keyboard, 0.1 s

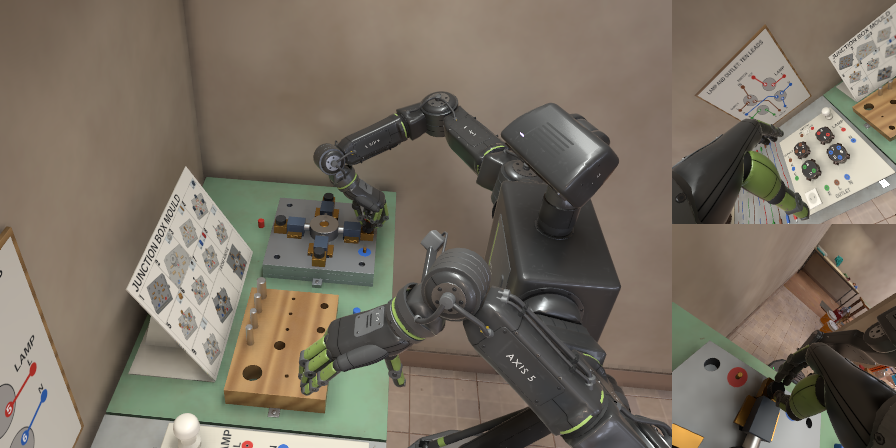R 116 1076 1327, 0 100 0, 100 0 -10, 11, tips 13 35 123, 24 59 124, 6 63 125, -10 41 60, -22 40 54. L 46 702 544, 0 100 0, 100 0 -9, 96, tips 15 12 123, 21 -106 124, 4 -106 125, -13 -107 122, -28 -104 102. Base. Camera 1173, 2 63 77, 100 -3 0

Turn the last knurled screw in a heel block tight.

R> e11 x11 thumb 0 -2 1 index -1 1 1 middle 0 1 0 ring 0 1 -2
